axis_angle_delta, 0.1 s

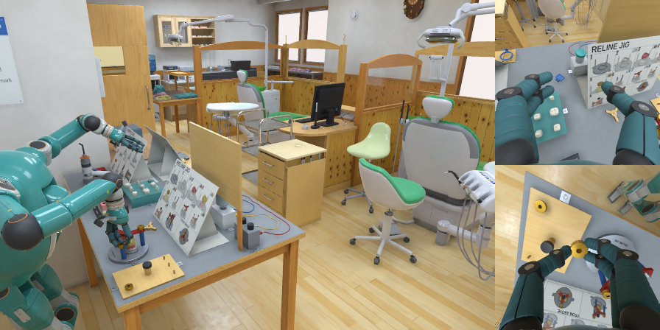R 405 -302 122, 2 -1 -100, -69 73 -2, 17, tips 0 -17 145, 12 18 146, -12 16 147. L 484 215 314, 82 -5 -57, -3 -100 5, 73, tips 0 46 145, 12 -45 147, -12 -44 147. Base. Camera 549 -1422 801, 26 90 -35, 96 -28 -1

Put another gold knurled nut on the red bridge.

right position: -1.1 4.0 1.5; rotation: 0.00 0.00 1.00 22.0; gripper: 0.2; thumb: 0.0 1.2 -0.5; index: 0.0 -1.1 -0.4; middle: 0.0 -1.1 -0.4
left position: 0.0 0.0 0.0; gripper: 7.4; thumb: 0.0 0.1 0.0; index: 0.0 -0.1 0.0; middle: 0.0 0.0 0.0
base: 0.0 0.0 0.0
